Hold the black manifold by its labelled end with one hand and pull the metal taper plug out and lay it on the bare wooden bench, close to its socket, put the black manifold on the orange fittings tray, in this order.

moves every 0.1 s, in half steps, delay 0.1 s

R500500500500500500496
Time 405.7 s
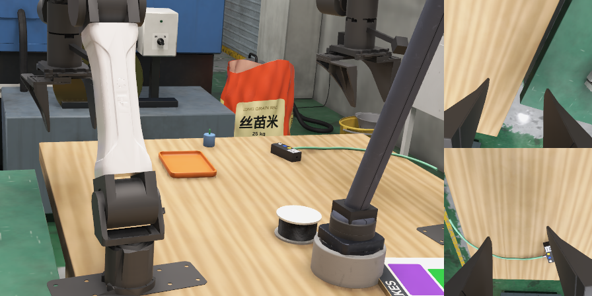C517 R574576569501600498409500458075 L443586532502600499409501458075

R496502512501494503500 L516498509504500500500
R491506529502486510492 L540496519509500500496
R484512546501476514500 L566494533514498503500
R482516559504468518493 L588490547520500506496
R480520567505462521500 L603490558524500506500
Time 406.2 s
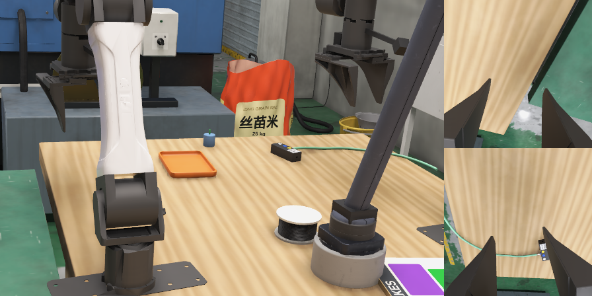C517 R572577573495600498414495449058 L451587537500600504409502458067

R482522572506458523492 L610494561526500507497
R482524576505456525500 L614500566526498507500
R480526575505454525493 L618506572526498507497
R476526574505454525500 L618508572526498507500
R476528574505454525493 L620512569524498506497
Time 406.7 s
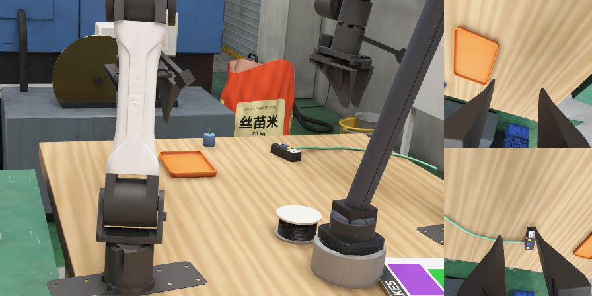C517 R568582588479598496439483423043 L476587553496597524409506459061

R477530572503454524500 L623516571523500508500
R478532566501454523492 L625516576523500508497
R479534561501454523500 L624514578526500507500
R477536560501454523500 L624514573527498505497
R473542558503456524500 L623516571527498505500
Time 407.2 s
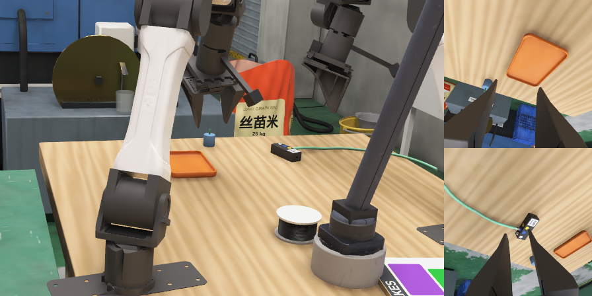C517 R563589603464592487475477406028 L504589568491591542409509460052

R469548554503456524500 L625520572527498505500
R468550538501458523500 L625526572526500507500
R469548524500462521500 L624532569524500506500
R476542507499470515500 L613536561521500507500
R481538497495478509500 L593538550518500505500
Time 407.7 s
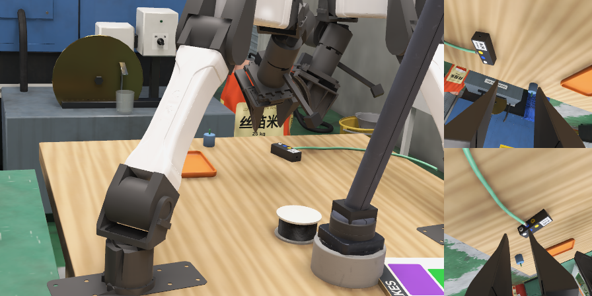C517 R556598612455586475512478403028 L532594584487580558408513462052

R489530492494486506500 L570536538513500505500
L555532529512500504500
R494512494 L533524522508498502500
L514518512
L507512504502498501500
